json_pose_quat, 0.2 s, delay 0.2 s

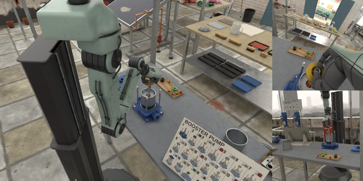R 263 392 270, -12 23 -97, 90 44 0, 6, tips 23 38 128, 25 72 131, 8 54 76, -13 52 67. Base. Camera 238 -606 1049, -5 76 -65, 100 6 0
{"arm": {"position": [0.263, 0.392, 0.270], "rotation": [0.110, -0.523, -0.843, -0.067], "gripper": 0.006, "thumb": [0.023, 0.038, 0.128], "index": [0.025, 0.072, 0.131], "middle": [0.008, 0.054, 0.076], "ring": [-0.013, 0.052, 0.067]}, "base": [0.000, 0.000, 0.000]}

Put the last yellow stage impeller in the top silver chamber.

{"arm": {"position": [0.263, 0.391, 0.265], "rotation": [0.110, -0.523, -0.842, -0.070], "gripper": 0.000, "thumb": [0.023, 0.044, 0.126], "index": [0.025, 0.065, 0.128], "middle": [0.008, 0.054, 0.075], "ring": [-0.013, 0.051, 0.068]}}
